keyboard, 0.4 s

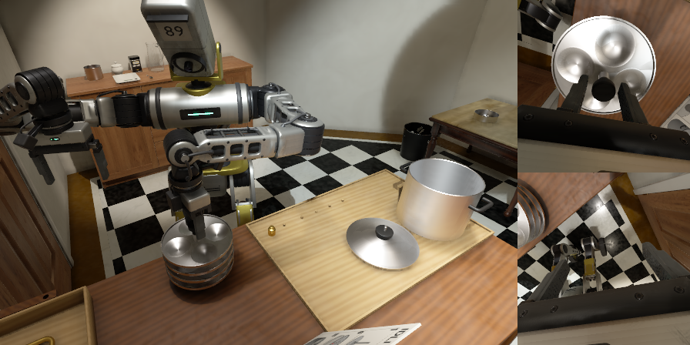R -424 380 575, 0 100 0, -99 0 -14, 110. L -157 489 518, 0 100 0, 58 0 -81, 46. Base. Camera 638, -1 55 84, 100 2 0

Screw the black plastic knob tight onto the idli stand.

L> q23
